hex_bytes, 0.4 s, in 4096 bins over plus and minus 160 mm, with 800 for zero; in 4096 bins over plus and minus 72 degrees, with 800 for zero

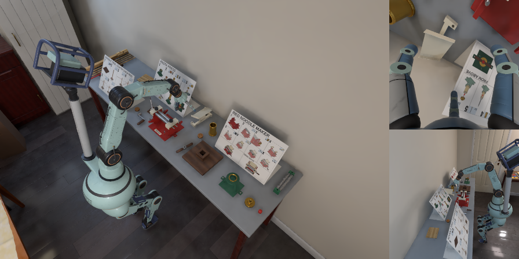R -80 1209 1271, 31 91 28, -71 3 71, 142, tips 0 -82 147, 71 41 147, -71 41 147. Base. Camera 1396, -1 76 65, 100 2 0

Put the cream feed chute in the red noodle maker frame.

8008008008008008000008008008008008008008008008008C77457FC
